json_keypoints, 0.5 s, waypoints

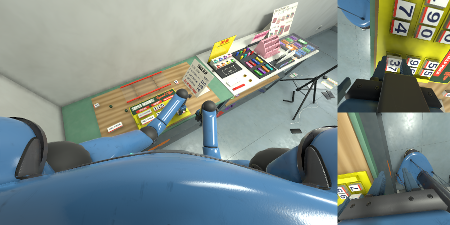R 410 -215 888, 0 0 -100, -86 -51 0, 47. L 499 -67 876, 0 1 -100, 87 50 0, 39. Base. Camera 93 1 1667, 44 1 -90, 3 -100 0
{"right": {"points": [410.0, -215.5, 1008.4, 439.0, -198.4, 888.5, 381.6, -232.5, 888.4]}, "left": {"points": [498.7, -67.4, 995.7, 524.5, -52.2, 875.8, 473.5, -81.4, 875.5]}, "base": [0.0, 0.0, 0.000]}

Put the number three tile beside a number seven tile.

{"right": {"points": [409.8, -215.2, 1008.5, 438.9, -198.2, 888.6, 381.5, -232.3, 888.4]}, "left": {"points": [499.5, -69.4, 988.6, 521.0, -56.7, 868.6, 477.9, -81.6, 868.6]}, "base": [-0.1, 0.1, 0.000]}
